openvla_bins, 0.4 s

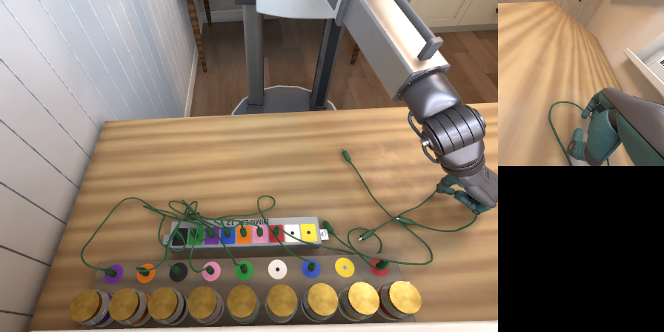R 461 71 612, 5 55 83, 92 29 -25, 7, tips 18 29 104, 18 66 105, 6 36 87, -9 31 78, -18 32 70. Base. Camera 582, -5 -56 -83

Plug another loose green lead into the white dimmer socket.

129 134 137 128 128 128 18 128 128 128 128 128 128 128 128 128 128 128 128 128 128 128 128 128 128
